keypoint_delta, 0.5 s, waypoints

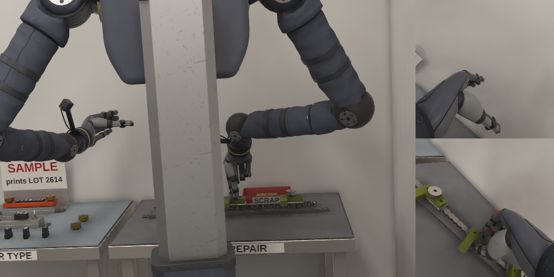R 41 467 1838, 1 100 0, -10 0 100, 19, tips 15 23 124, 15 71 126, 6 43 73, -10 40 64, -22 40 58. L -251 249 1863, 89 -6 45, 45 11 -88, 96, tips 15 12 123, 21 -106 124, 4 -106 125, -13 -107 122, -28 -104 102. Camera 527, -1 17 99, 100 6 0

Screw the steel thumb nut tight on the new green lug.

R499499499533500516466500484t500500500i500500500m500500501r500500501l500500501 L499501501499499499499499499
